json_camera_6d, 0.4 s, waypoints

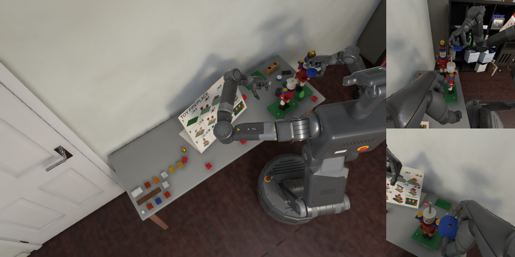R 660 -313 1584, -22 61 76, -55 -72 42, 34, tips 16 13 112, 15 79 111, 6 45 63, -10 43 56, -22 42 51. L 379 -195 1564, 51 71 48, -68 68 -28, 41, tips 15 -8 125, 15 -85 126, 6 -43 74, -10 -40 66, -21 -39 59. Base. Camera 1684, -8 -45 -89
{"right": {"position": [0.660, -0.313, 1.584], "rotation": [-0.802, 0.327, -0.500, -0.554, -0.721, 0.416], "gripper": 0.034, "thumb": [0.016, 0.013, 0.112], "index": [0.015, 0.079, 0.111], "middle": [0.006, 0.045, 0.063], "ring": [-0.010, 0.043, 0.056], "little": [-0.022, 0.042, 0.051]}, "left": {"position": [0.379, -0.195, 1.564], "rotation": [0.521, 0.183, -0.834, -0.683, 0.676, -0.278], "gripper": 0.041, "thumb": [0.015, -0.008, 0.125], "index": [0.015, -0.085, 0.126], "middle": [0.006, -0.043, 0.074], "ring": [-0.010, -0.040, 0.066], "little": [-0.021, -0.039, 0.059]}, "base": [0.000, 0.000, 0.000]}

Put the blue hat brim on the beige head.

{"right": {"position": [0.604, -0.333, 1.578], "rotation": [-0.831, 0.278, -0.482, -0.499, -0.755, 0.425], "gripper": 0.018, "thumb": [0.016, 0.021, 0.111], "index": [0.016, 0.071, 0.109], "middle": [0.006, 0.045, 0.062], "ring": [-0.010, 0.043, 0.056], "little": [-0.022, 0.041, 0.051]}, "left": {"position": [0.380, -0.195, 1.563], "rotation": [0.519, 0.184, -0.835, -0.682, 0.678, -0.275], "gripper": 0.042, "thumb": [0.015, -0.008, 0.125], "index": [0.015, -0.085, 0.126], "middle": [0.006, -0.044, 0.073], "ring": [-0.010, -0.040, 0.066], "little": [-0.021, -0.039, 0.058]}, "base": [0.000, 0.000, 0.000]}
